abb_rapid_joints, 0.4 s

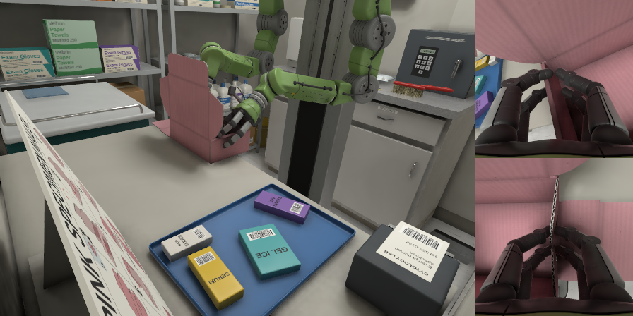R joints -13 -24 37 93 149 96 -108, 479 -110 905, 42 7 -90, 5 -100 -5, 0, tips 19 -7 146, 18 6 144, -18 7 145, -18 -6 145. L joints -25 -22 9 112 134 58 -98, 501 102 942, 84 3 -55, -23 -89 -40, 2, tips 18 9 145, 18 -9 141, -18 -10 147, -18 21 145. Torso joints 807. Base. Camera 968 709 1279, -59 -67 -46, -77 64 5
T_ROB_R: MoveAbsJ [-13.4,-24.2,36.7,92.8,149.1,96.4,-108.2], vmax, fine, tool0;
T_ROB_R: g_MoveTo 0.0;
T_ROB_R: Set_thumb [19.1,-6.5,145.6];
T_ROB_R: Set_index [18.4,5.6,144.3];
T_ROB_R: Set_middle [-18.4,6.7,145.0];
T_ROB_R: Set_ring [-18.4,-5.5,145.3];
T_ROB_L: MoveAbsJ [-25.2,-22.4,9.3,112.3,134.5,58.4,-97.8], vmax, fine, tool0;
T_ROB_L: g_MoveTo 1.7;
T_ROB_L: Set_thumb [18.4,8.9,144.8];
T_ROB_L: Set_index [18.4,-8.7,141.0];
T_ROB_L: Set_middle [-18.4,-10.3,146.7];
T_ROB_L: Set_ring [-18.4,20.7,145.5];
Set_torso [806.9];
Set_base [0.0,0.0,0.0];

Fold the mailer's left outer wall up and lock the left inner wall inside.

T_ROB_R: MoveAbsJ [-13.2,-23.5,35.6,91.2,149.7,95.6,-107.9], vmax, fine, tool0;
T_ROB_R: Set_thumb [18.3,16.5,131.8];
T_ROB_R: Set_index [18.4,-26.4,124.3];
T_ROB_R: Set_middle [-18.4,-26.0,124.4];
T_ROB_R: Set_ring [-18.4,27.5,123.6];
T_ROB_L: MoveAbsJ [-24.2,-21.4,8.8,110.3,136.3,58.6,-98.6], vmax, fine, tool0;
T_ROB_L: g_MoveTo 0.0;
T_ROB_L: Set_thumb [18.4,-12.0,133.4];
T_ROB_L: Set_index [18.4,15.2,130.1];
T_ROB_L: Set_middle [-18.4,23.3,125.7];
T_ROB_L: Set_ring [-18.4,-7.9,132.3];
Set_torso [805.0];
Set_base [0.0,0.1,0.0];
